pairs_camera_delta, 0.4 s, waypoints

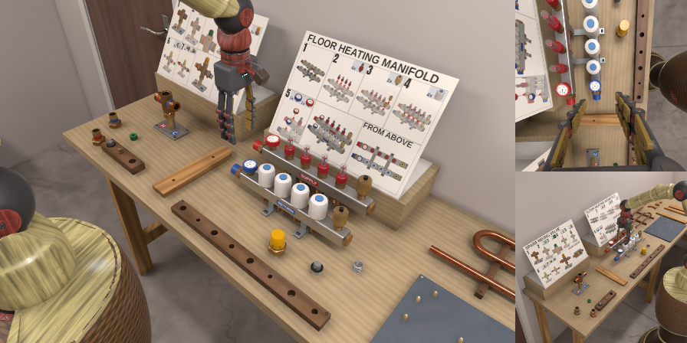R -45 -107 952, 1 76 65, -68 48 -55, 60. Base. Camera 760, 0 -76 -65

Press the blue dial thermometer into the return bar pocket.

position x=-84 y=-10 z=-25 rotation rx=-0.3 ry=-0.3 rz=+0.2 grip=+30 | base forward=+0 left=+0 turn_left=+0.0
